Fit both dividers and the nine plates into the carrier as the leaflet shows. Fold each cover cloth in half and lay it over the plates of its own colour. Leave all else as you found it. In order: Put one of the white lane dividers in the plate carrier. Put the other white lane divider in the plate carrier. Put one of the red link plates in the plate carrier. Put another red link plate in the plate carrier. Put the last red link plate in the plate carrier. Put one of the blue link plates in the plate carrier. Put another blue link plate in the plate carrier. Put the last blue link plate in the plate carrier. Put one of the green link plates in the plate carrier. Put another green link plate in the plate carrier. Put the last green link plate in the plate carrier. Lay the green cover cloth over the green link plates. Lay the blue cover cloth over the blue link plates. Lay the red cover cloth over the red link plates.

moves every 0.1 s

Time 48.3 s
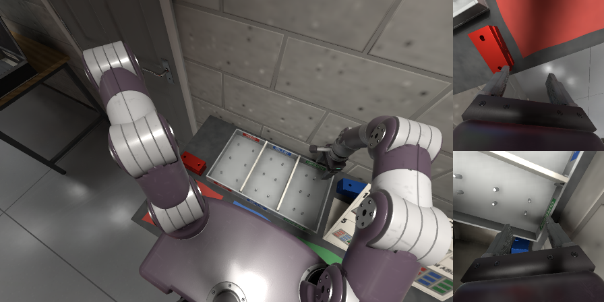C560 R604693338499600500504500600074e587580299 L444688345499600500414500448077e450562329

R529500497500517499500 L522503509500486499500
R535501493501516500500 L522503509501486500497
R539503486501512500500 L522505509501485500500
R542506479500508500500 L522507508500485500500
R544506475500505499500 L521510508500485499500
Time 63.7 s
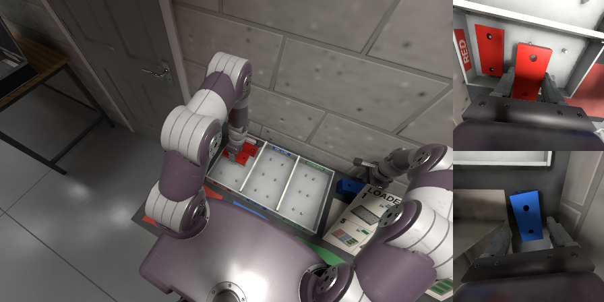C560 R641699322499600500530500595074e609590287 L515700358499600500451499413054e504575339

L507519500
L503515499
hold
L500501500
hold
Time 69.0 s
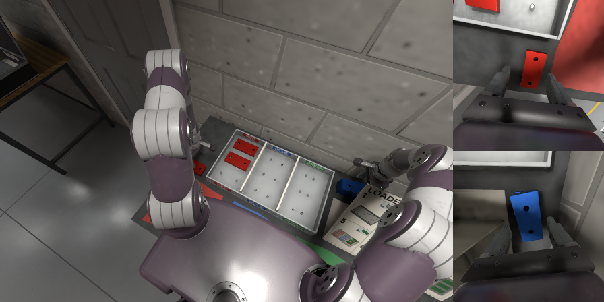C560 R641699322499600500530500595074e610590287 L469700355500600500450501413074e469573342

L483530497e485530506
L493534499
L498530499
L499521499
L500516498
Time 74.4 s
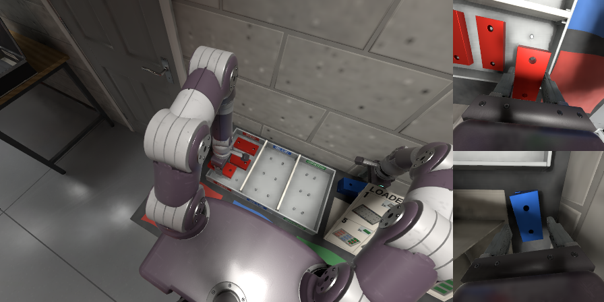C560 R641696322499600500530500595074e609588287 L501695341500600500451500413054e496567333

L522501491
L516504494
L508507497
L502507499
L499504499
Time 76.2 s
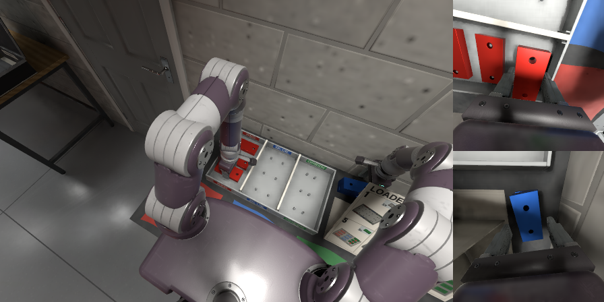C560 R641695322499600500530500595074e609587287 L507699339500600500451500413054e501571330

Re499502499 L499502499e500504501
Re499502499 L499502499e500504501
Re499502499 L499503499e501504501
Re499502500 L499503499e501504501
Re499502500 L499503499e501505501
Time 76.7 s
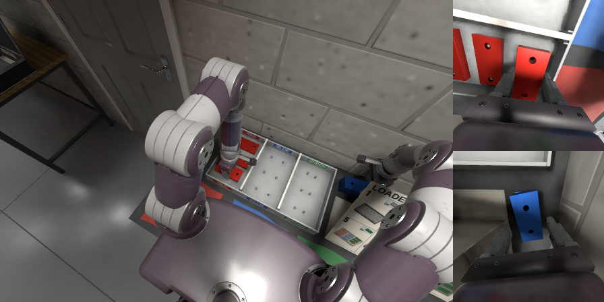C560 R641693322499600500530500595074e609585286 L507699339500600500451500413054e501571330

Re499502500 L500503500e501505501
Re499502499 L499504499e501505501
Re499502499 L499504499e500505501
Re499502499 L499504499e500505500
Re499502499 L499504499e501505501
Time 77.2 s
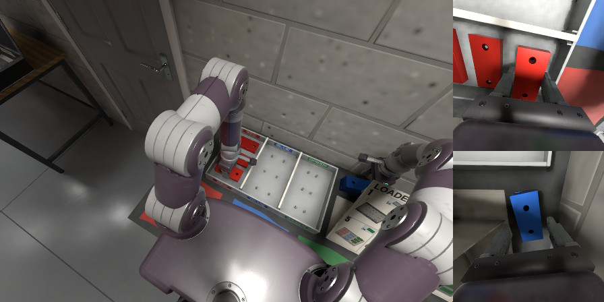C560 R641690322499600500530500595074e608583286 L507699339500600500451500413054e501571330

Re499502500 L499504499e501505501
Re499502500 L499504499e501505501
Re499503499 L499504499e501505501
Re499503499 L499503498e501505500
Re499502499 L499503499e501505500
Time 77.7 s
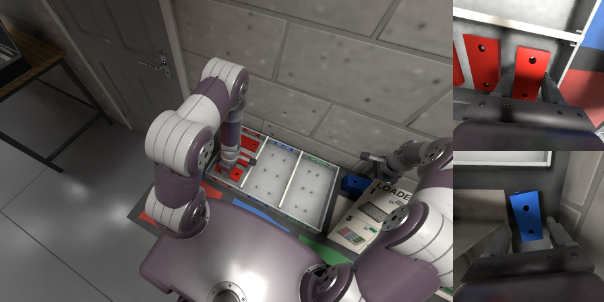C560 R641687322499600500530500595074e608581285 L507699339500600500451500413054e501571330

Re499502500 L500503499e501505501
Re499502500 L499504499e501505501
Re499502500 L499504499e501505501
Re499503499 L499503499e500505501
Re499502499 L499503499e501504501
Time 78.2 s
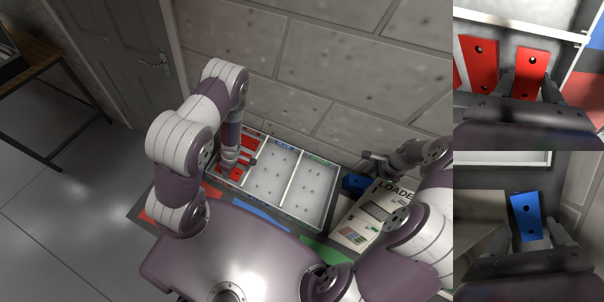C560 R641685322499600500530500595074e607580285 L507699339500600500451500413054e501571330

Re500502500 L499502499e501504501
Re500502500 L499502499e501503501
L499502499
Re499502500 L499502499e501503501
Re500502500 L499502499e502503501
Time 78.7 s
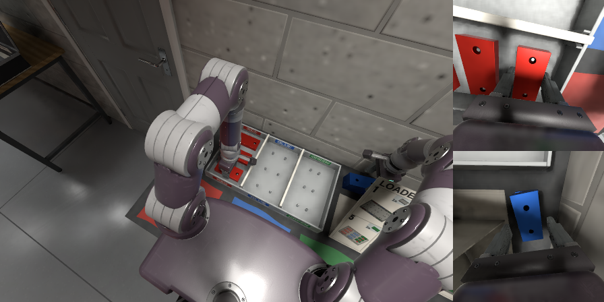C560 R641684322499600500530500595074e607579285 L507699339500600499451500413054e501571330

L499499499500500500500
hold
hold
hold
hold
L499500499500500500514
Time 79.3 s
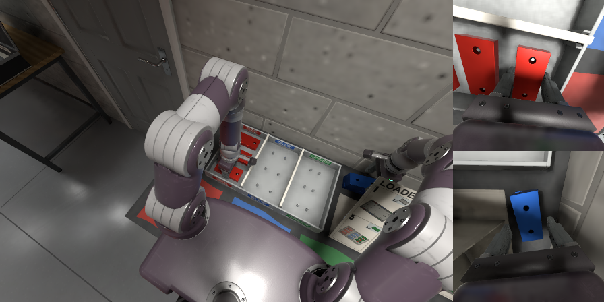C560 R641684322499600500530500595074e607579284 L507698339500600499451500413054e501571330

L499500500500500500509
hold
L500499499
hold
hold
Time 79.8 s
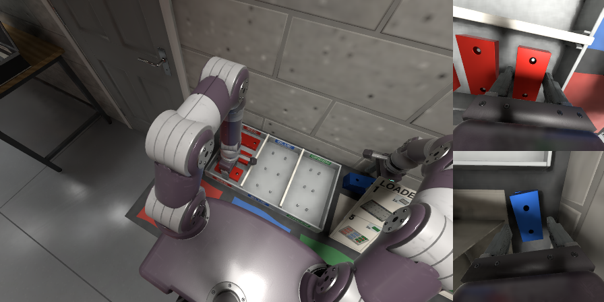C560 R641684322499600500530500595074e607579284 L507698339500600499451499413063e502571331

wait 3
L498500499
hold
hold
L500496500
L500493500
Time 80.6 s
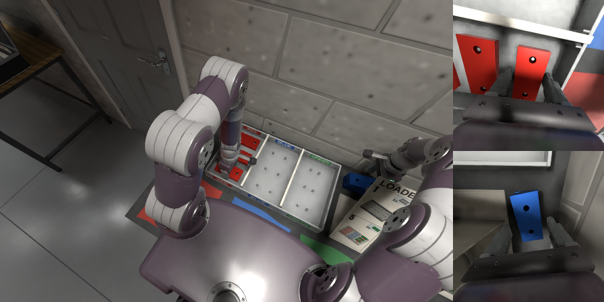C560 R641684322499600500530500595074e607579284 L507698339500600499451500413063e501571330

R499500500 L499490499
R499501500 L499487499
R498502500 L499483499
R498502500 L499480499
R498502500500500499500 L499477499
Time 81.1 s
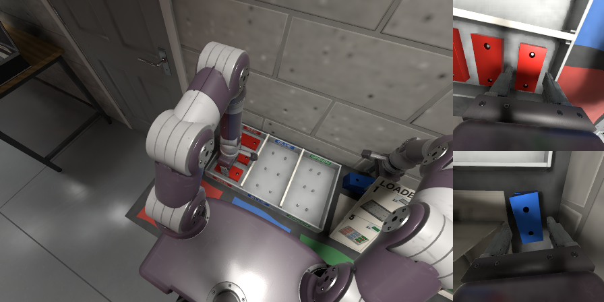C560 R641685322499600500530500595074e607580285 L507690339500600500451500413063e501563330

R498502500 L497475500500501500500
R498503500 L489479504500505500500
R499503500 L482484509500508500496
R499503500 L478488512500510500500
R499503500 L476490514500510501494
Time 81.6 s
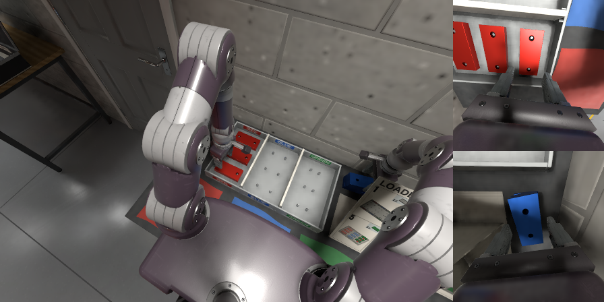C560 R641687323500600500530500595074e607581285 L501680343501600500443500418059e494554329

R498503500 L476491514500511501500
R499503499 L476491514500511500500
R499503499 L476491514500511500500
R499503499 L476491514500511501496
R500503500 L477491513501511501500
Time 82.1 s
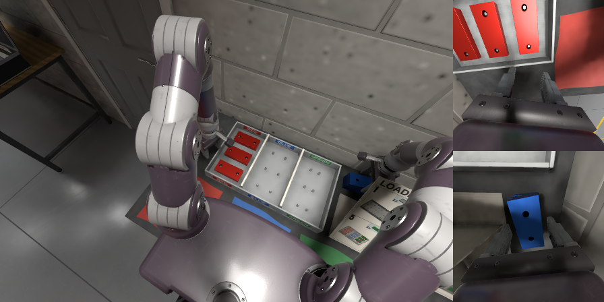C560 R640689323500600500530500595074e607582286 L488675352501600500426500433053e484551330

R500503500 L477491513501511501500
R500503499 L479491512500509500500
R499502499 L482492511500508500500
R499502499 L485494509500507501500
L487495507500506501497
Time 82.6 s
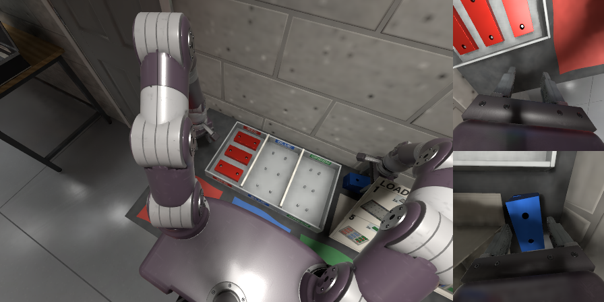C560 R640691323500600500530500595074e608584286 L479671358501600500416500445053e477549330

R500501499 L490496505500504501500
L493496503500503500500
R500500499
L499499500501501500500
hold
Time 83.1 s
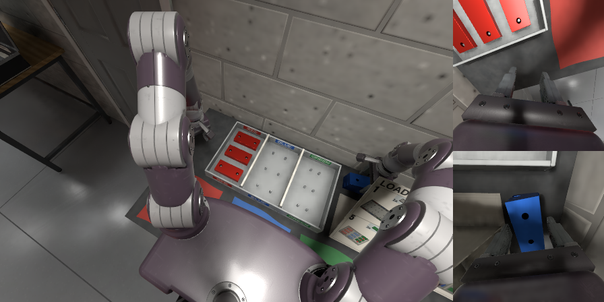C560 R640691323500600500530500595074e608584286 L476671359501600500414501448050e475549329

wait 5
R499499499
hold
hold
R499499499
hold
R499499499500500500460
R500499500500500500460
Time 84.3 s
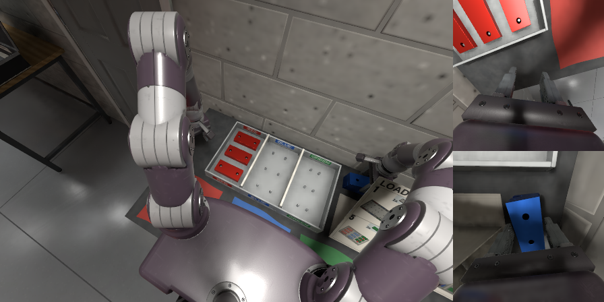C560 R640691323500600500530500595053e608584286 L476671359500600501414501448050e475549329

R500499500500500500460
R500499499500500500490
R500499499500500500490
R499499499500500500490
hold
hold
R500499499
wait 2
R500493499
R499486499
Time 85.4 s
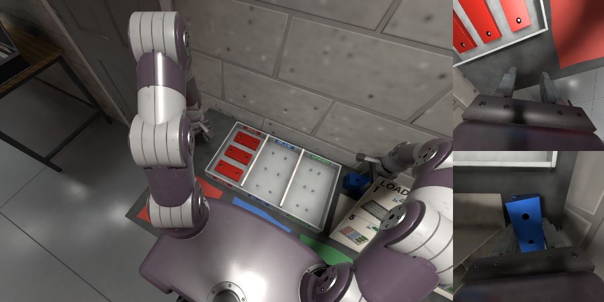C560 R640691323500600500530500595054e607584286 L476671359500600500414501448050e475549329

R499476500
R495471502
R482475508500502500500
R469483514500503500500 L499499499
R462491519500504500500
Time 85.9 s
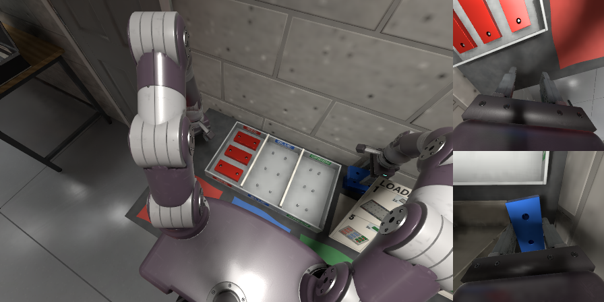C560 R633680326500600500533500595054e602575286 L476670359500600501414501448050e475549329

R460496520500504500500
R459498520500504500500
R458498519501504500500
R459498519501504500500
R459498518500503501500
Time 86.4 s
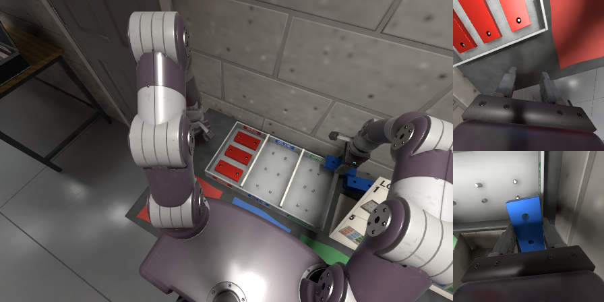C560 R612679337501600500540499592054e589572293 L476670359500600501414501448050e475549329

R458498517500503501500
R458498518
R458498517501502500500
R458498516501502500500
R458498516500502501500
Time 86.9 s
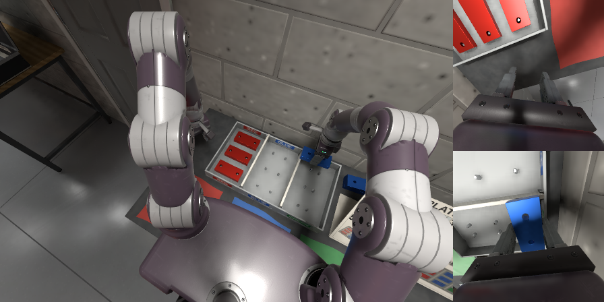C560 R592679345501600500544499590054e577573298 L476671359500600500414501448050e475549329

R458498516500502501500
R458498516501502500500
R458500516501502500500
R461503516501502501500
R466510513500502501500
